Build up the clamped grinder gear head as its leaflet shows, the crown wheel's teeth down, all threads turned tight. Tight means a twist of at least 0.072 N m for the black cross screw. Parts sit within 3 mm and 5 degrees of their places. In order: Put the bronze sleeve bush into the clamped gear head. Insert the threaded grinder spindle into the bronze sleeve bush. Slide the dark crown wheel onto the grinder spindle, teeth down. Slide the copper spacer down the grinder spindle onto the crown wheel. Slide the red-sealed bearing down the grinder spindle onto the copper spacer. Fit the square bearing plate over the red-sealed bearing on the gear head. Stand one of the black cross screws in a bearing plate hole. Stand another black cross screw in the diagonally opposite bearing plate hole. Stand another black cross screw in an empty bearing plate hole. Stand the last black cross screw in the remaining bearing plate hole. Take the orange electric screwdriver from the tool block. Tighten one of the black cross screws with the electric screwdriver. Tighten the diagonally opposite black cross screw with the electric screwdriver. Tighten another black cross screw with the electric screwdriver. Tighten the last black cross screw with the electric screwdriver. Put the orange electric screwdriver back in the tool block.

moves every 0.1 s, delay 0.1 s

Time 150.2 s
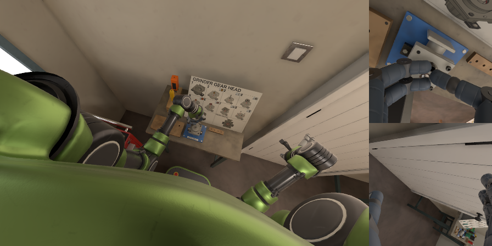C566 R634669290559564548550423541126t500425646i512574647m488574647e548654220 L515707340507599486599495515000t500508629i512492632m488494630e454654269 E520566

hold
hold
L499500499
hold
hold
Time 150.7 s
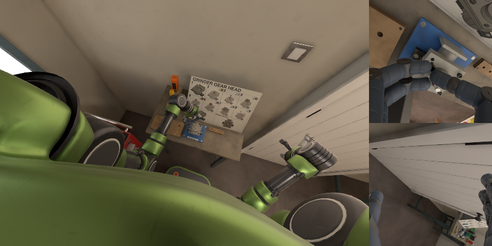C566 R634670290559564548550423541126t500425646i512574647m488574647e548654220 L511708341508598485598495518000t500508629i512492632m488494630e453654268 E520566

L501503498
L502507497
L502509497
L501508498
L500505499
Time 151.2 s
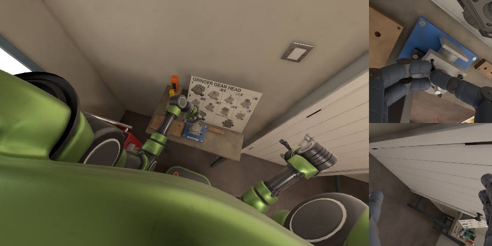C566 R634669290559564548550423541126t500425646i512574647m488574647e548654220 L511710341508599485598495518000t500508629i512492632m488494630e453654268 E520566

hold
hold
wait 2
L500500499
L500501499
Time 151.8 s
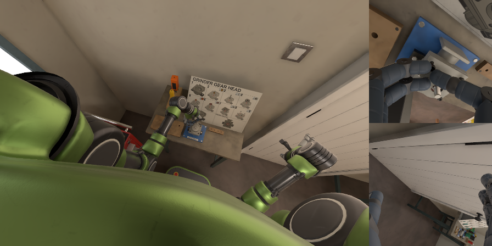C566 R634670290559564548550423541126t500425646i512574647m488574647e548654220 L511712341508599485598495518000t500508629i512492632m488494630e453654268 E520566

L500502499
L499502499
L499503500
L499503500
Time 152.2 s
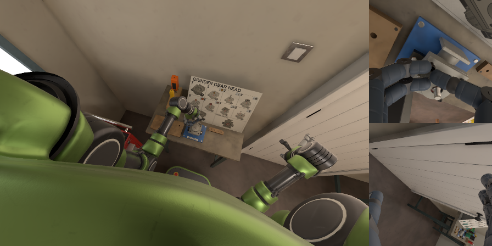C566 R634670290559564548550423541126t500425646i512574647m488574647e548654220 L511712340508599485598495518000t500508629i512492632m488494630e453654268 E520566

L500503500
hold
hold
hold
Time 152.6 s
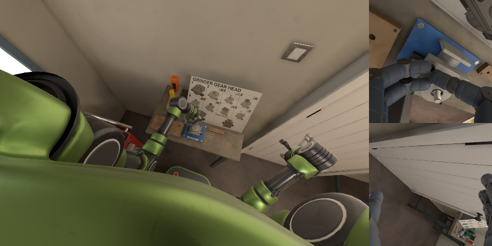C566 R634670290559564548550423541126t500425646i512574647m488574647e548654220 L511713341508599485598495518000t500508629i512492632m488494630e453654268 E520566

L499500499i500502498
Lt500499500i500501500
Lt500501500i500499500m500499500
Lt500503500i500498500m500497500
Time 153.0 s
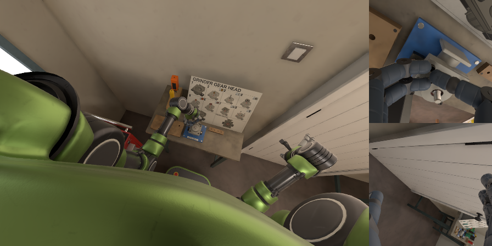C566 R634670290559564548550423541126t500425646i512574647m488574647e548654220 L511714341508599485598495518000t500508630i512492632m488494630e453654268 E520566

Lt500504500i500496500m500496500
Lt500507500i500494500m500494501
Lt500505500i500495499m500495500
Li500497499m500496500
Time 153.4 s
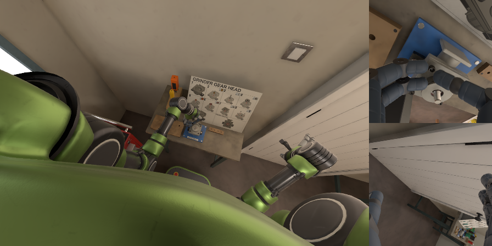C566 R634670290559564548550423541126t500425646i512574647m488574647e548654220 L511714341508599485598495518008t500513630i512488632m488489630e453654268 E520566

Lm500498500
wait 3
L500496499
L500492499
L499487499
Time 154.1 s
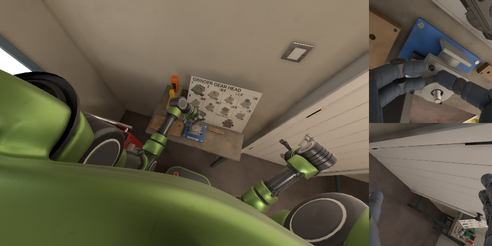C566 R634670290559564548550423541126t500425646i512574647m488574647e548654220 L511713341508599485598495518012t500515630i512486631m488486630e453654268 E520566

L499484499
L498482501501500500500
L498482502503500501500
L496485507507500503500
